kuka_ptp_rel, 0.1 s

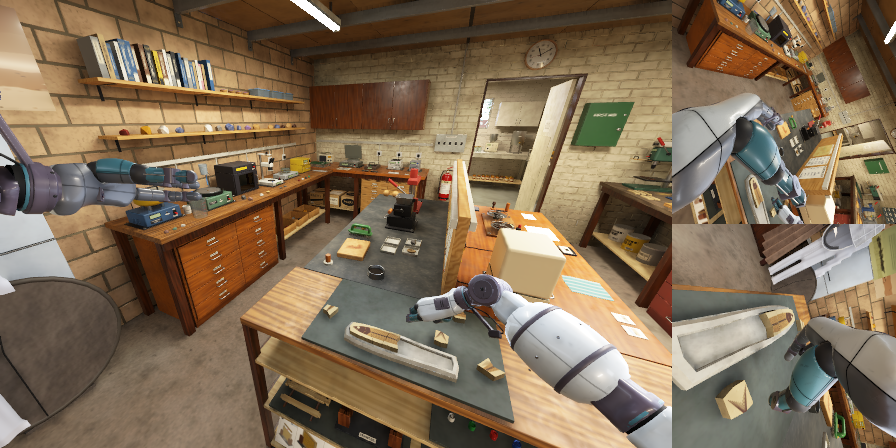R joints 52 41 -44 85 84 -58 -86, 781 -202 86, 53 6 -84, -11 99 0, 43, tips 22 14 153, 21 101 154, 9 55 92. L joints 30 58 23 135 71 -78 120, 532 336 592, 55 -82 -14, -75 -56 35, 119, tips 21 14 152, 30 -130 154, 6 -130 154. Torso joints 564. Camera 127 11 700, 91 11 -39, 12 -99 0

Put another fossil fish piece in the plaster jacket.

R: PTP_REL {A1 -0.84, A2 0.36, A3 0.08, A4 1.61, A5 -7.75, A6 2.79, A7 10.30}
R: GRIP(42.8)
